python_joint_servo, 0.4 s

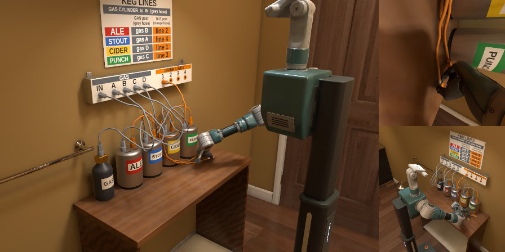R joints 50 20 -87 71 9 -89 46, 570 -159 14, -12 -74 -67, 99 -1 -17, 2, tips 15 36 123, 15 63 124, 7 44 70, -10 40 62, -21 40 55. Torso joints 786. Base. Camera -442 1031 727, 67 -67 -32, -71 -71 1
arm.servo_j([0.881, 0.343, -1.516, 1.237, 0.154, -1.547, 0.811])
arm.gripper.move(0.002)
arm.move_thumb(0.015, 0.036, 0.123)
arm.move_index(0.015, 0.063, 0.124)
arm.move_middle(0.007, 0.044, 0.070)
arm.move_ring(-0.010, 0.040, 0.062)
arm.move_little(-0.021, 0.040, 0.055)
torso.move(0.786)
base.move(0.000, 0.000, 0.000)

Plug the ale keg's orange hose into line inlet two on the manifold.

arm.servo_j([0.885, 0.355, -1.508, 1.269, 0.169, -1.567, 0.800])
arm.gripper.move(0.000)
arm.move_thumb(0.020, 0.071, 0.104)
arm.move_index(0.023, 0.026, 0.104)
arm.move_middle(0.007, 0.044, 0.066)
arm.move_ring(-0.010, 0.041, 0.059)
arm.move_little(-0.021, 0.040, 0.052)
